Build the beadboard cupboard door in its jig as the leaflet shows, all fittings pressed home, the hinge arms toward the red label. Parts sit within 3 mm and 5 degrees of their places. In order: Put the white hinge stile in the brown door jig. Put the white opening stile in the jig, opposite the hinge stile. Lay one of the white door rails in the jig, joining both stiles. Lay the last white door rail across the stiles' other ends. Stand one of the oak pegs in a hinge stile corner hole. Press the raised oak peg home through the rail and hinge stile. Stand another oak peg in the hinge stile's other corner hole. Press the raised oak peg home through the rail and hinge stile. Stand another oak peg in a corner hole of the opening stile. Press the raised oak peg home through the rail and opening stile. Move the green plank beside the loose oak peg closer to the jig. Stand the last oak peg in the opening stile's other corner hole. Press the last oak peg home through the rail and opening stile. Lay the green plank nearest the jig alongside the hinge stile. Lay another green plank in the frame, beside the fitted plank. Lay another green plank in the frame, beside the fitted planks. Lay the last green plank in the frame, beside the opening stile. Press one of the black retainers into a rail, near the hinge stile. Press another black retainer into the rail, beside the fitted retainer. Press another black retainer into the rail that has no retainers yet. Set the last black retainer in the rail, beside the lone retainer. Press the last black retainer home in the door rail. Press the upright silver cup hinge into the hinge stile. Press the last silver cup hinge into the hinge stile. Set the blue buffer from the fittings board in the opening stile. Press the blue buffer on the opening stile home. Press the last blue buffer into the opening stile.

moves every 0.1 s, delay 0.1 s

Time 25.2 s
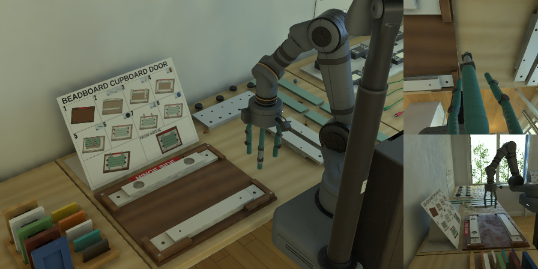C536 R550765594500600498525502597079e582649569

R532500542501517499500
R532501541501517499500
R530501540501517499500
R529501538501518499500
R527502535501518499500
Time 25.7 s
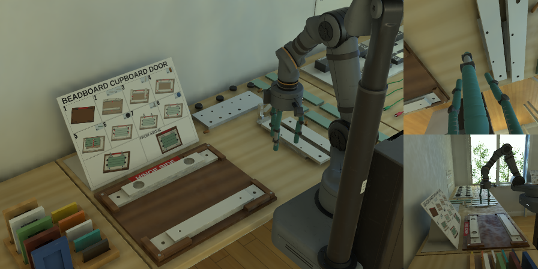C536 R568765616499600498555502583079e589652580

R526502532501518500500
R523503529501517500500
R520506526501515499500
R511512516501510499500
R503515506
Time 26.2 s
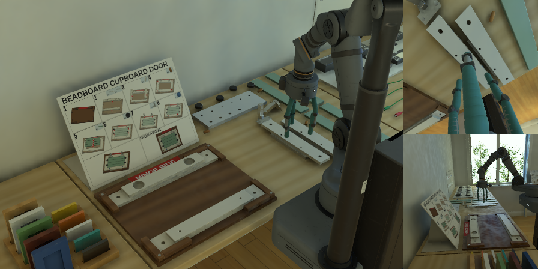C536 R581768632500600498578502562079e593657590

R500510501
R500503500501500500500
hold
hold
R499505499
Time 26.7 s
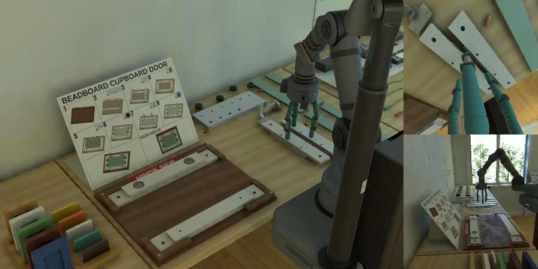C536 R581771632500600499579501561079e593658591

R499510499
R499511499
R499510500
R499509500
R500508500
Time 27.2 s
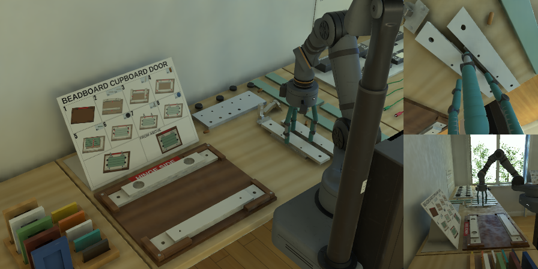C536 R581776632500600499579501561079e592660594

R500505499
hold
hold
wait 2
R500500501500500500475
R501500501
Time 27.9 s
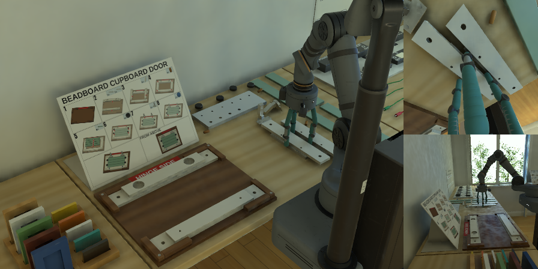C536 R580778632500600499579501561079e591661595

hold
hold
hold
hold
hold
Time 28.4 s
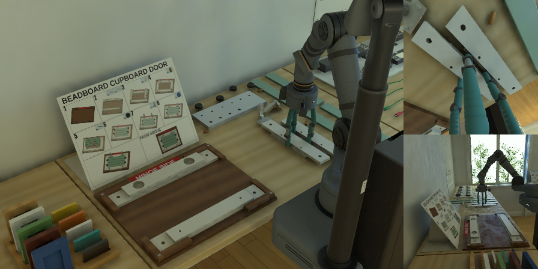C536 R581778632500600499579501561067e592661595

hold
hold
hold
R500494500
R500482500
R496474497
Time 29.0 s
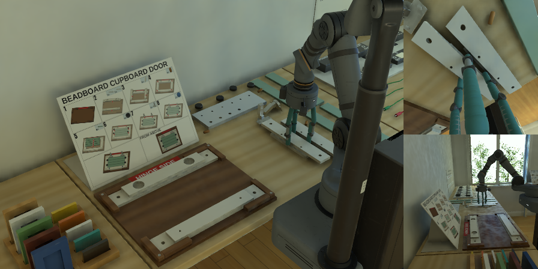C536 R581775632500600499579501561066e592659593

R490472492501500500500
R483479486
R475488479500500500500
R466495474
R460497469500500501500
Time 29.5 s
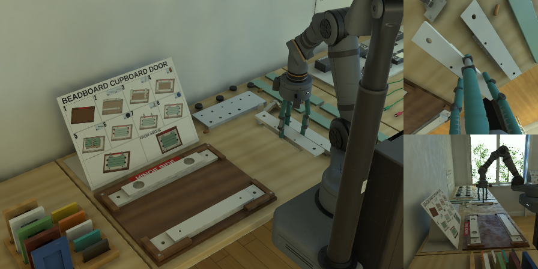C536 R570765623500600501579500561066e587653582

R458498466
R458498465500500501500
R457498465500500501500
R457499465e481498486
R457500465
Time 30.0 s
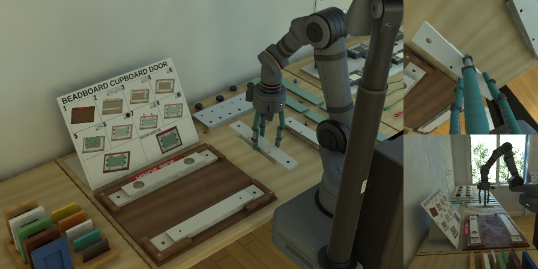C536 R546765605499600502579499561066e576650572

R457501465500500501500
R458503466500500502500
R461504469
R472508476500499501500
R485514488
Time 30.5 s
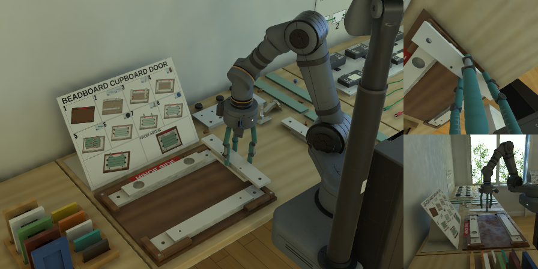C536 R524768588498600503579499561066e562651567

R496513496
R500506500
hold
hold
hold
R501500501500501500500
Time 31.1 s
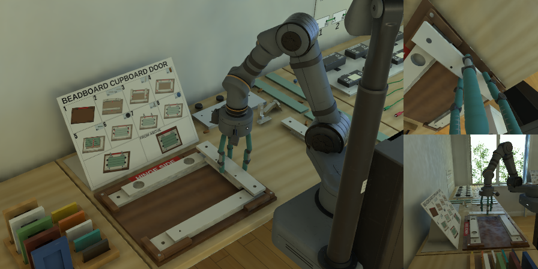C536 R524770588497600503579500561066e559652567

R501502501
R500504500
R500505499
R501503499
R502501498
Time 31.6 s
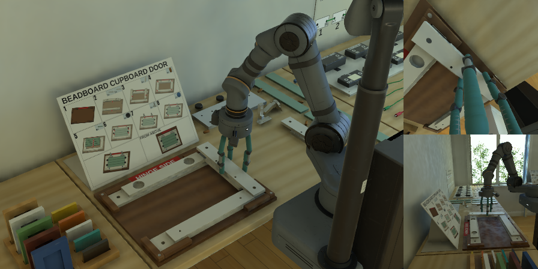C536 R524772588498600503580500561066e558652568

R501501499498500499500
R500503500496500497500
R499503501
R499502500
R500503499
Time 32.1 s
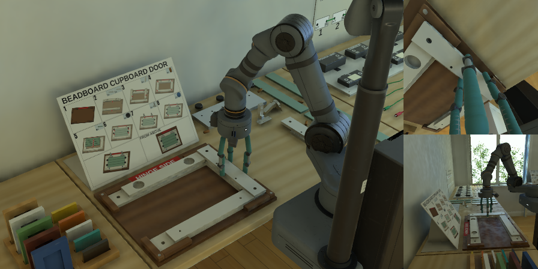C536 R524774587500600499580500561066e556654570

R500505500
hold
R500501500
hold
hold
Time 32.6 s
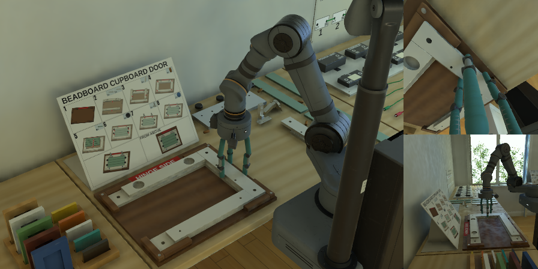C536 R524775587500600499580500561066e555654571

R500501500500500500510
R500501500500500500509
R500500500
hold
R500494500
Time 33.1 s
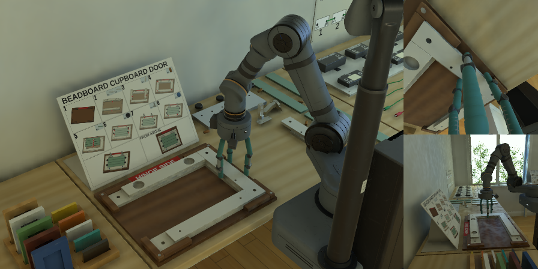C536 R524775587500600499580501561075e555654571

R500484501
R507480505500500500508
R517483512
R529488520
R538493527
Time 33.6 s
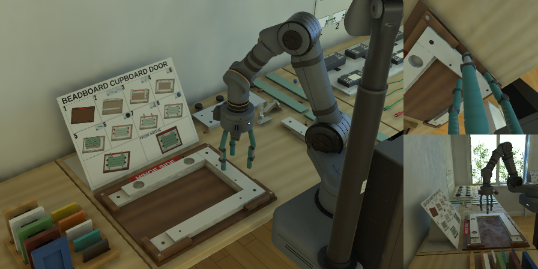C536 R529767591499600500579501561083e565651569

R544496530
R545498531
R546498531
R546499531
R545499531
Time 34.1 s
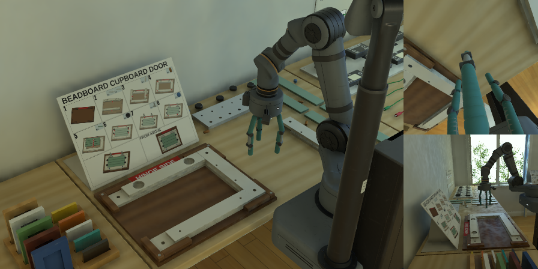C536 R553765607499600499579501561083e581650575

R545500532
R545500531
R546500531
R546501531
R545502531
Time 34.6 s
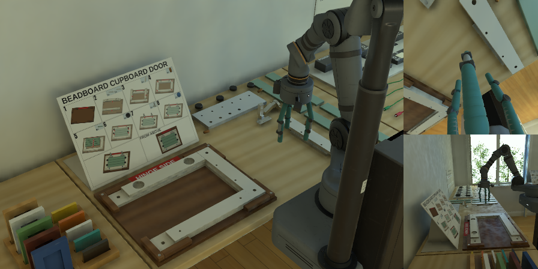C536 R578765623499600499579502561083e594653583

R543503530
R539505528
R529509520
R514515509
R503514502
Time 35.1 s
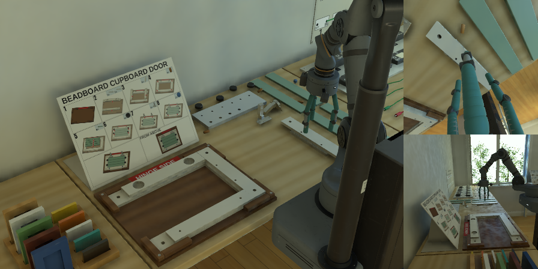C536 R598769637499600499579502561083e603659593

hold
R500501500
R500500500
hold
R499504500
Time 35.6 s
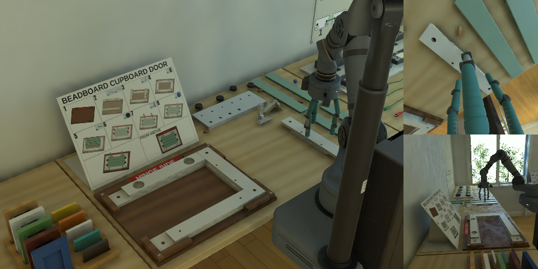C536 R599772637499600499580501561083e603659593

R499511500
R499515500
R500514500
R500509499
R500504499
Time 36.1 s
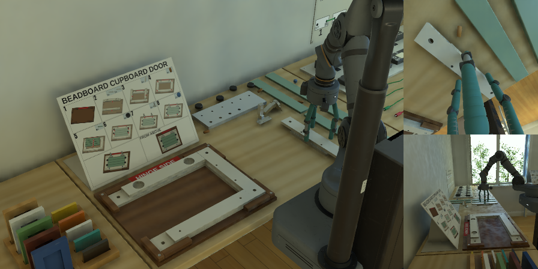C536 R598777637500600499579501561083e602662597

R500501500501500499500
hold
hold
hold
R500500500500500500470
hold
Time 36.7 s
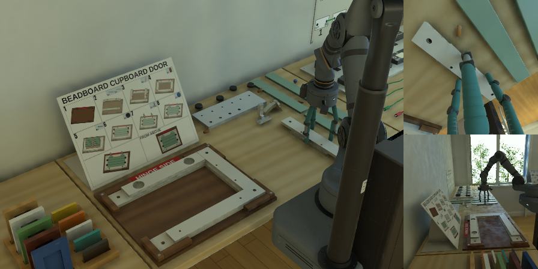C536 R598778637500600500580500561083e602661596

hold
hold
hold
hold
hold
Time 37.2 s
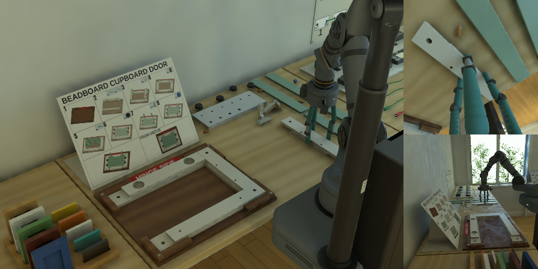C536 R598778637500600500580500561067e602661596

hold
R500494500
R500482500
R497474498500498500500
R492473494500493500500e501490482
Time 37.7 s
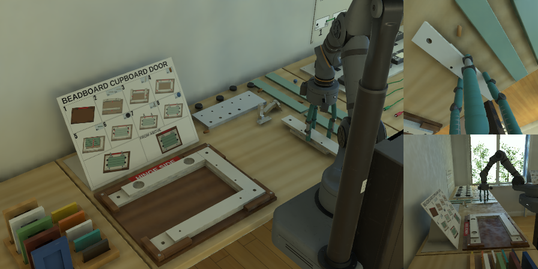C536 R598773637500600500579500561066e602658593

R486480490500488500500
R482490487499484501500
R479497485499482501500
R478498484500482500500
R477497483500482500500
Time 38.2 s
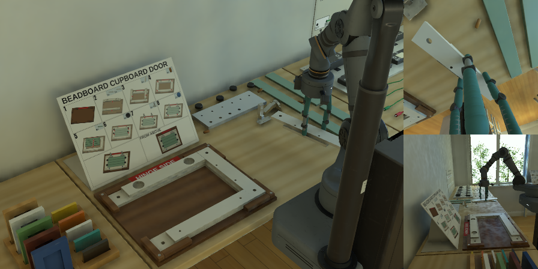C536 R589766630500600500560500580066e599655585

R475497481500482500500
R474498481500483500500
R473498481499483500500
R472497479499482500500
R471497479500482500500
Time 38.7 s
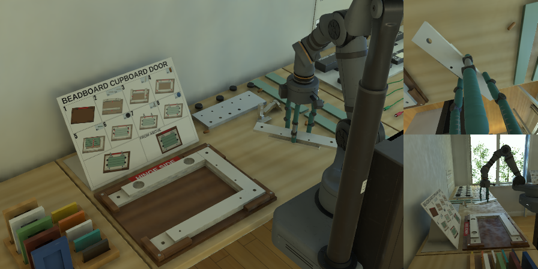C536 R575765620500600501530499595066e592652579

R471497478500482500500
R470498478499482501500
R469498478499482501500
R469497477500482500500
R468497476500482500500
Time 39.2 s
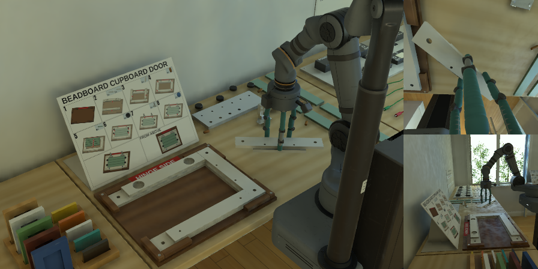C536 R559764609500600501495499600066e585650572

R467498476500482500500
R467498476500483500500
R467498475500483500500
R467498475499482500500
R466498475499482500500
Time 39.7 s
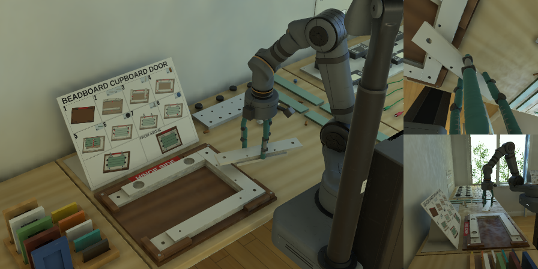C536 R539762594500600502459498591066e575650568

R466498475500482500500
R466498475500482500500
R465498474500482500500
R465498475500482501500
R466499475500482501500
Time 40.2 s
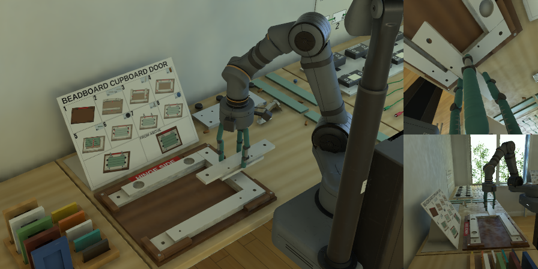C536 R521762582500600502433498574066e562651563

R466499475500482500500
R467499475500483500500
R467499475500483500500
R467499476500482500500
R467500476500482500500
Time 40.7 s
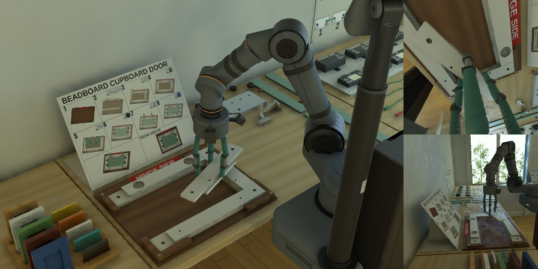C536 R501761567500600502410499544066e548653558

R468500477501482501500
R468500477501482501500
R469500477500482500500
R470501478500482500500
R471502478500482500500
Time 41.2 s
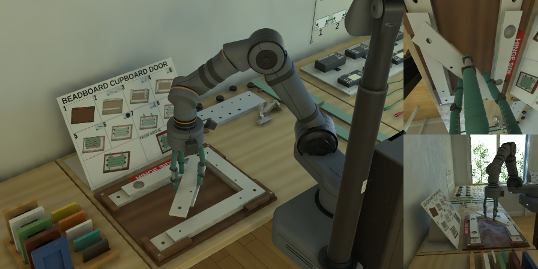C536 R485762556499600503401499514066e534658552

R471502479501483500500
R472502479501483500500
R473502480501482500500
R474502481500482501500
R475503482500482501500
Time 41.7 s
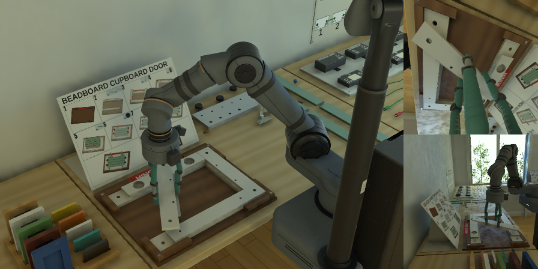C536 R469763545499600504402500480066e521663544

R477503483501482500500
R478504484501483500500e483515490
R479505484500483500500e483513490
R480505485500482500500e485512490
R483508488501486501500e487511491
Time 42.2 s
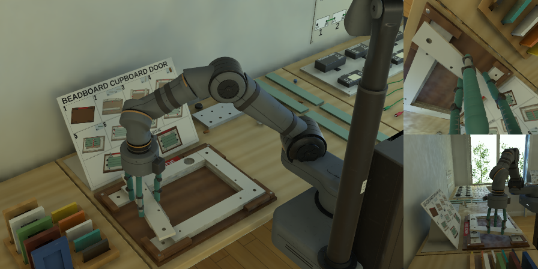C536 R457765536499600503414501448066e511670539

R491514494501492501500
R497513498
R500507500
hold
hold
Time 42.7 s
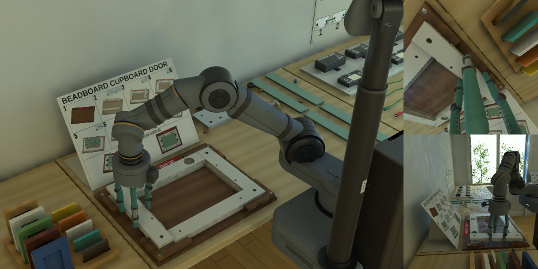C536 R453771534498600504420501439066e508673537

R501500500499500500500
R501501500498499500500
R501503500
R501505500
R501503499
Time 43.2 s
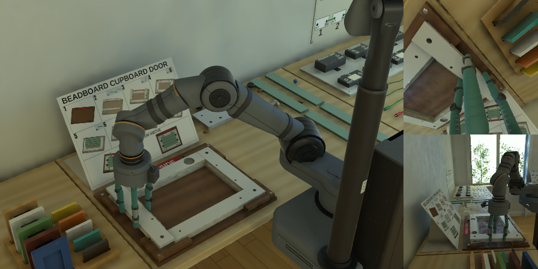C536 R453772534497600502421499439066e508674538

R502501498
R501502499498500499500
R500503500496500497500
R500503500
R500502500
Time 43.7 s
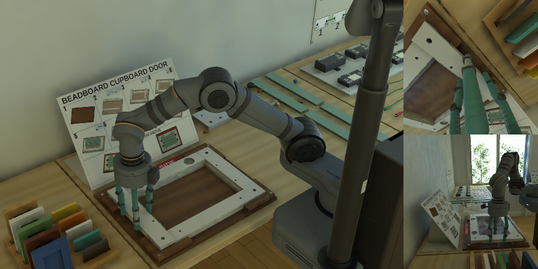C536 R454773534500600499421499439066e507675539

R500502500
R500505500
hold
hold
hold
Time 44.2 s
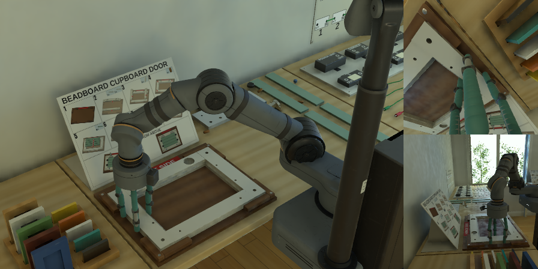C536 R454775534500600499421499439066e507676539

hold
R500500500500500500510
R500500500500500500509
hold
hold
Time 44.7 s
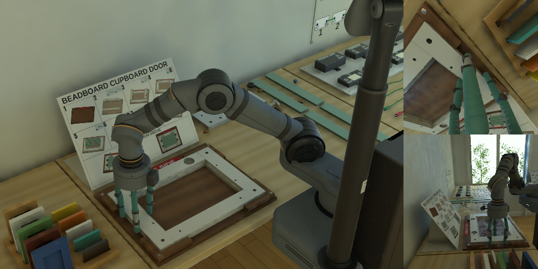C536 R454775534500600499421499439075e507676539

R500495500
R500485500
R505480504500503499460
R513483511500509499460
R520490518500514499460
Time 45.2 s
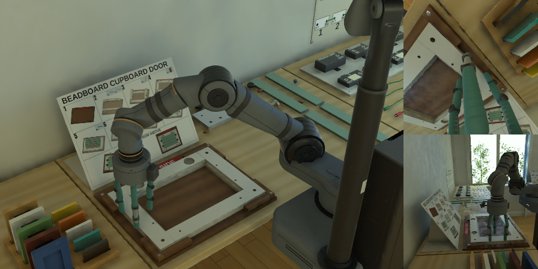C536 R455769535500600499419500442069e510672540

R524495523500517500460
R527498525500518500465
R529499526501518499500
R531499528501518499500
R533499530500519499500
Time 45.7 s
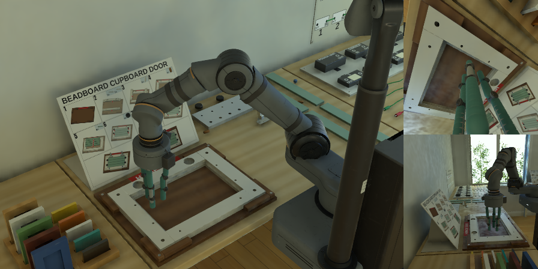C536 R470767547500600500404500471025e523664549

R534499532500519499500
R535499533500518499500
R537500533501518499500
R538500534501518499500
R539500536501518500500
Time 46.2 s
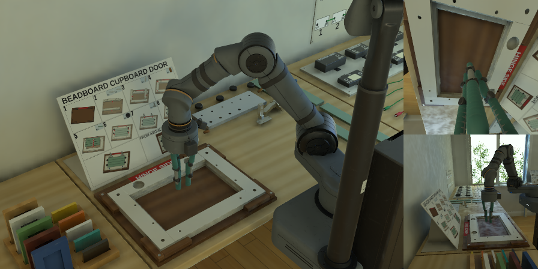C536 R492766567501600501401501510021e538658559

R540500537500518500500
R541499537500518499500
R540499538501518499500
R540500537501518499500
R540501537501518500500
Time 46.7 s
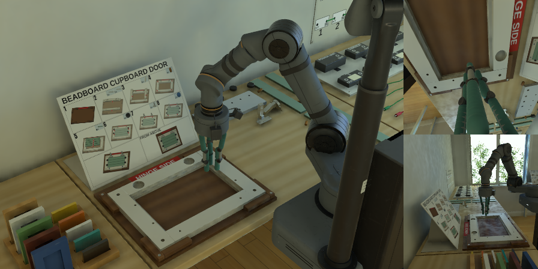C536 R512766585501600501408500540022e555655568

R541501537501518500500
R541500538501518499500
R540500537501517499500
R540501537501517500500
R541501537501518500500
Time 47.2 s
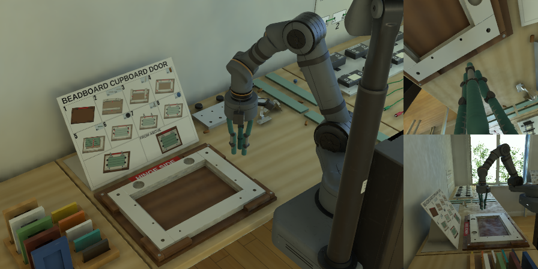C536 R534767605501600502427500568022e569654576

R541501537501518500500
R540502537501518500500
R539501537501518500500
R539501536501519500500
R538501535501519500500
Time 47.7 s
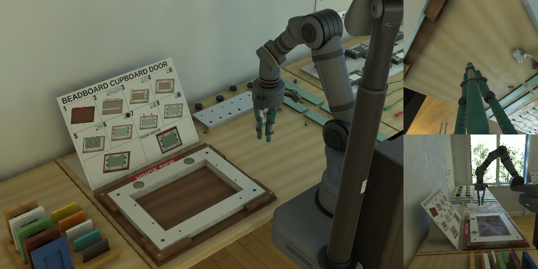C536 R557767625501600502455499589021e580656586

R536502533501518500500e520509517
R535502533502518500500
R535501531502518500500
R533501530502518500500
R530502528501518500500
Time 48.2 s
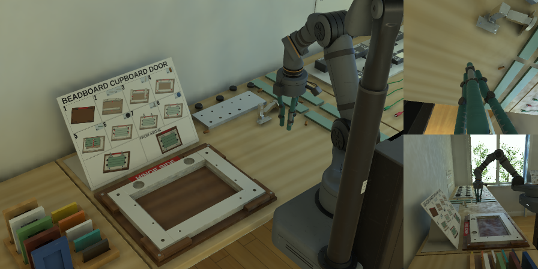C536 R577768642501600503489497599021e591661595

R529502527501518500500
R527503526501518500500
R525504524502518500500
R519508518502514500500
R510514509501507500500
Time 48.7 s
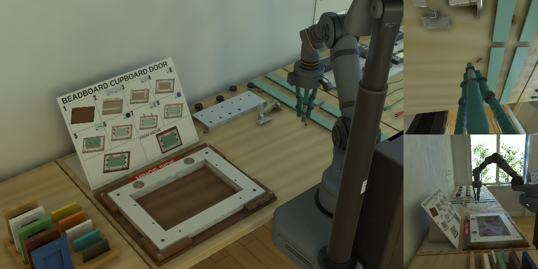C536 R591770656502600503523496597021e597667604

R503514503
R501507501501501500500
R500501500
hold
hold
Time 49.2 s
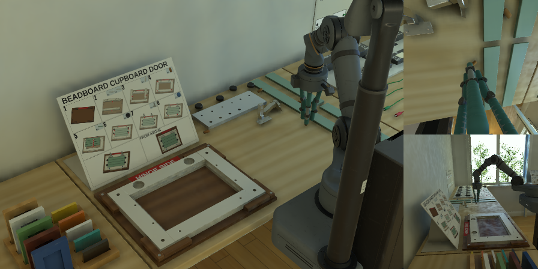C536 R593774657501600504527496596022e597669605

R499507500
R498514501501501500500
R498516501
R499512500
R500507499
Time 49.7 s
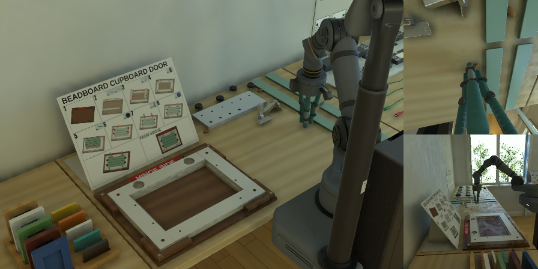C536 R593780658502600505528495596021e597671607

R501502500
hold
hold
R501501501500500500488
hold
hold
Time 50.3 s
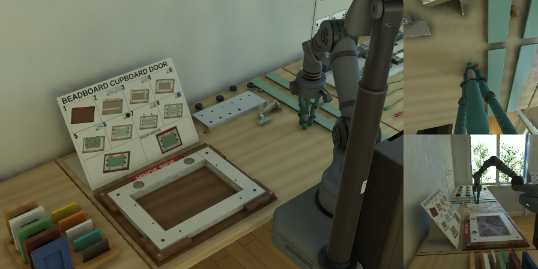C536 R592780657501600504528495596021e597672608

hold
R500500500
hold
hold
R500500500500500500506
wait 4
R499490500
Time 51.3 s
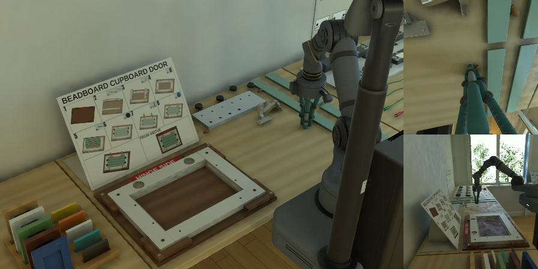C536 R593781658501600505528495596012e597671608

R497481498500501501500
R490482494499504506500
R482489489497508511500
R477493487496510513500
R474494486496511514500
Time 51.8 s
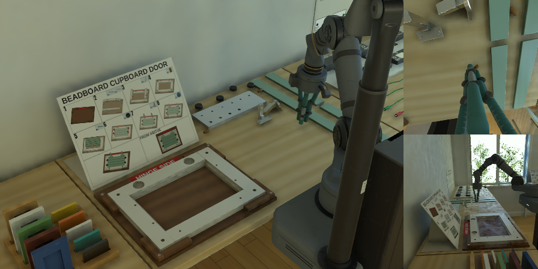C536 R586773654489599503538502593012e599667603

R472495484495511514500
R470495484494511514500
R468495483494511514500
R467495481494511514500
R466494480493510513500
